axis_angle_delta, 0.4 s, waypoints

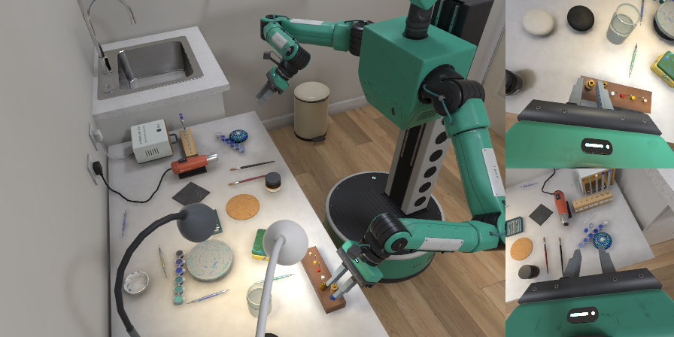R 541 -207 960, 69 -15 -71, -21 -98 1, 34. L 635 536 829, 65 1 -76, 2 -100 0, 25. Base. Camera 937 931 1697, -21 -71 -67, -93 35 -8

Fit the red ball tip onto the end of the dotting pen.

right position: 0.0 0.0 0.0
left position: -1.7 -0.1 0.4; rotation: 0.21 -0.97 -0.09 0.1
base: 0.0 0.0 0.0
